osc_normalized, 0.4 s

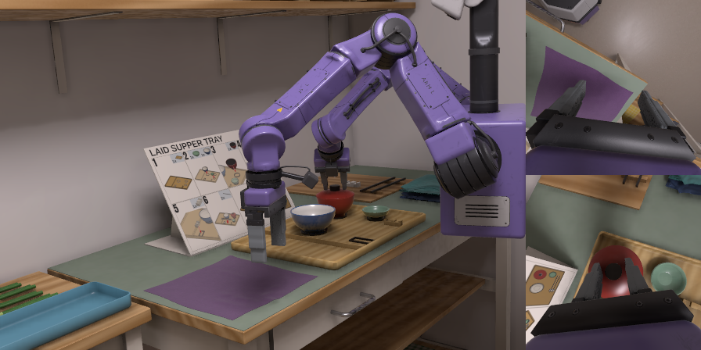R 463 -210 904, 11 -57 -82, -98 -20 0, 42. L 417 423 923, 0 0 -100, 0 100 0, 94. Base. Camera -33 1514 1304, 38 -91 -20, -93 -37 -7

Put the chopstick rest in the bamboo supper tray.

[0.008, -0.036, 0.183, 0.019, 0.000, 0.027, 0.11, 0.000, 0.000, 0.000, 0.000, 0.000, 0.000, -1.00, 0.000, 0.000, 0.000]
